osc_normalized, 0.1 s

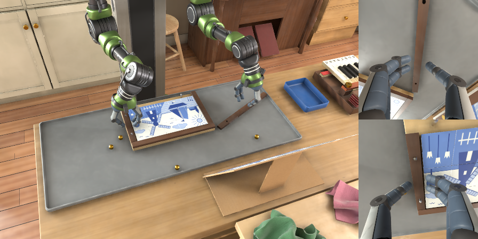R 466 -208 809, 0 6 -100, 2 100 6, 28, tips 0 -22 144, 12 24 147, -12 23 146. L 516 279 832, -3 -1 -100, 92 38 -3, 30, tips 0 24 145, 12 -23 146, -12 -23 147. Base. Camera 1275 -333 1704, -63 26 -73, 35 94 4

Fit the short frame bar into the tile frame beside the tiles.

[0.001, 0.000, 0.032, 0.000, 0.000, 0.000, 0.55, 0.000, -0.006, 0.007, 0.000, 0.000, 0.000, 0.000, 0.000, 0.000, 0.000, 0.000, 0.000, 0.000, 0.000, 0.000, 0.52, 0.000, 0.000, 0.000, 0.000, 0.000, 0.000, 0.000, 0.000, 0.000, 0.000, 0.000, 0.000]
